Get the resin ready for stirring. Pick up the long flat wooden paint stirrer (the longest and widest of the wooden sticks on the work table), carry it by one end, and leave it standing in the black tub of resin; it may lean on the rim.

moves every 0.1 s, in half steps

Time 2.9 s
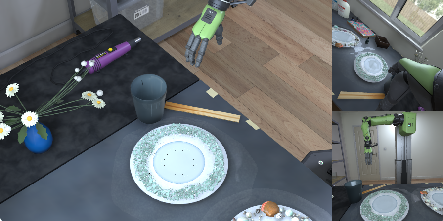C550 R528783545500600500436500423096t515488623i521606624m504606625r487607622e568677602

hold
Rm500498500
Ri498500500m500481499r500489501
Ri496500500m500456485r500458494
Ri495500500m502445462r502437467
Rm502458456r503449447
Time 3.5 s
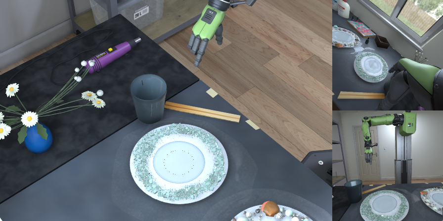C550 R528783545500600500436500423076t515488623i517605624m505553600r488551603e568677602

Ri498500500m502482469r502477457
Rr501496479
Rm500499494r500499493
Rt500501500i500499500m500500495r500500495
R504500496502498502500t500509501i500491501
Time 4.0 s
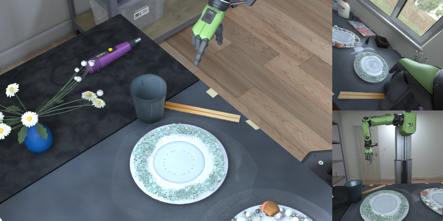C550 R528783545500600500436500423070t515489623i516604624m506544575r490540567e568677602

R509500493502496504500t500513501i500488501
R515498487503492508500t500514499i499485495
R523498482507486513500t500512493i500486489
R534496476511482517500t500513486i501486483
R540494475513480519500t500511485i501489488
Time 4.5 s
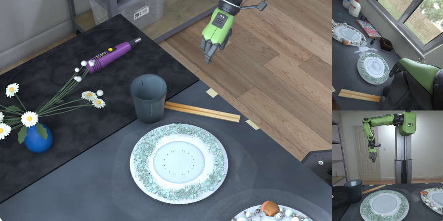C550 R534782540488599506446499416035t515511615i516579611m506544574r490540566e569679603

R542492475513478519500t501510489i500497494
R540490477513478519500t501505494i500497498
R542488477513478519500
R542486477513478517500t500502499i500498499
R537486481511480515500t500505499i501496499m500500498r500500498
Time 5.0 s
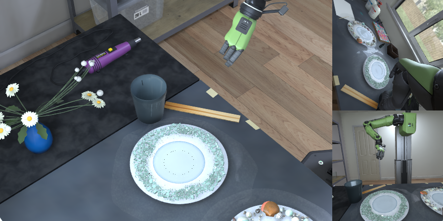C550 R544779534469594514465502406025t516519606i516575607m506544574r490540566e574684607

R531486484509482513500t500501500i500498500m500500499r500500499
R523488490505488510500i500501501m500500501
R514494495504492506500m500500501r500500501
R508498499
R502500498
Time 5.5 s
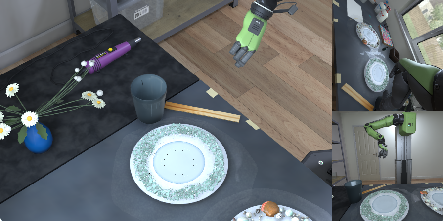C550 R548776533462591514473504404024t517520606i516575608m506544574r490540566e578689609

hold
hold
hold
R500502500e496502498
R500508500e496508498
